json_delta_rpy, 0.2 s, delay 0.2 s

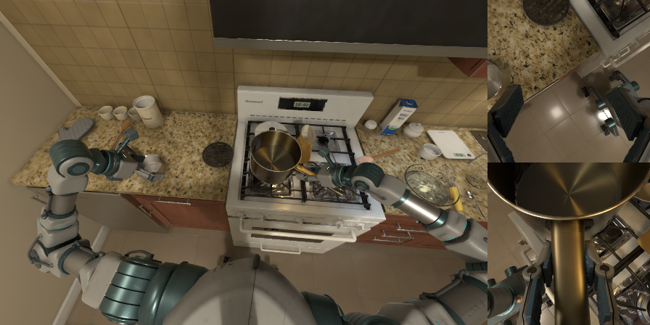R 470 -128 268, 37 64 -67, 87 -49 0, 31. L 334 380 351, 49 -28 -82, -49 -87 1, 96. Base. Camera 60 16 873, 56 11 -82, 20 -98 0

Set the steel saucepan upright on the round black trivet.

{"right": {"position": {"x": 6.0, "y": 15.8, "z": -0.1}, "rotation": {"roll": -0.3, "pitch": -0.1, "yaw": 0.0}, "grip": 0.00}, "left": {"position": {"x": -0.1, "y": -0.5, "z": 0.2}}}
